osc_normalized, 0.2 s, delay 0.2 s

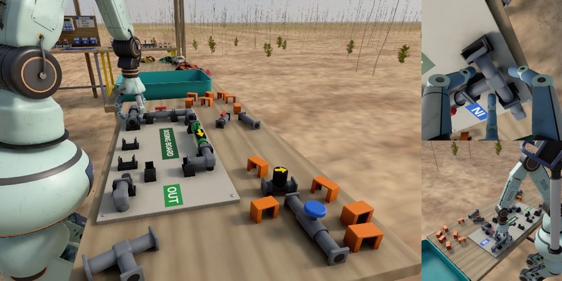R 250 209 867, -3 1 -100, -22 98 1, 66, tips 0 -41 147, 36 21 147, -34 20 146. Base. Camera 67 -740 1197, 44 79 -43, 87 -49 -1

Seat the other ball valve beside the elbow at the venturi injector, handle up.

[0.133, -0.059, 0.166, 0.001, -0.002, 0.058, 0.09, 0.000, 0.000, 0.000, 0.000, 0.000, 0.000, 0.000, 0.000, 0.000, 0.000, 0.000, 0.000]
